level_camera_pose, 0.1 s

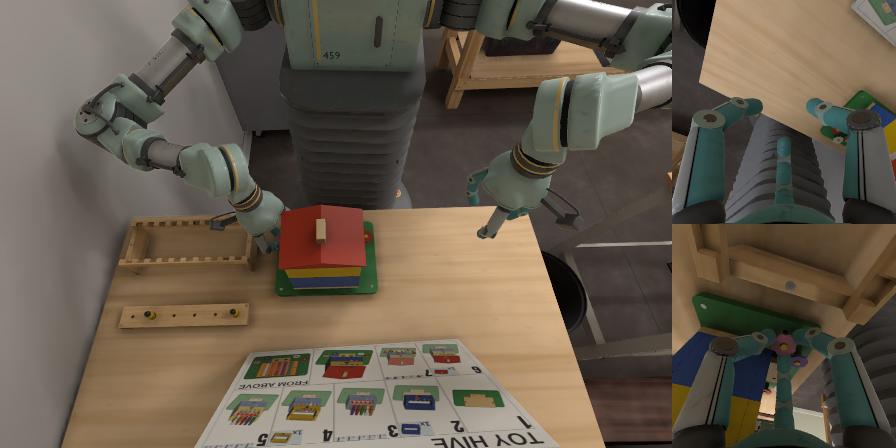R -142 660 311, 24 97 -5, 24 0 97, 24, tips 0 -20 147, 17 10 147, -19 11 146. L 258 516 281, 1 100 0, -46 0 -89, 57, tips 0 37 147, 31 -18 146, -32 -18 147. Base. Camera 705, -3 89 46, 100 3 0
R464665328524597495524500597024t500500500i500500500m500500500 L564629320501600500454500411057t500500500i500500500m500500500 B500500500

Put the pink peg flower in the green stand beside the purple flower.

R464666328523597494524500597009t500503499i496497498m504498499 L564629320500600500454500411057i501500500
